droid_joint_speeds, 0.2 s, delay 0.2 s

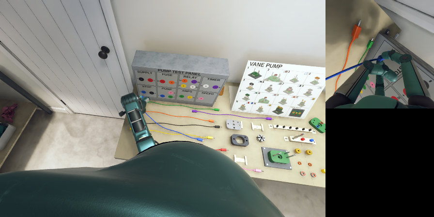R joints -41 17 80 -6 -88 30, 515 286 930, 77 15 -62, 61 11 78, 21, tips 0 30 106, 12 7 150, -10 6 148. Torso joints 811. Base. Head 18 61. Camera 93 21 1688, 47 15 -87, 32 -95 0

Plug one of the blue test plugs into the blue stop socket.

[0.02, 0.04, -0.04, 0.00, 0.01, -0.02, 0.96, 0.000, 0.000, 0.000, 0.000, 0.000, 0.000, 0.000, 0.000, 0.000, 0.000, 0.000, 0.000, 0.00, 0.00, 0.00]
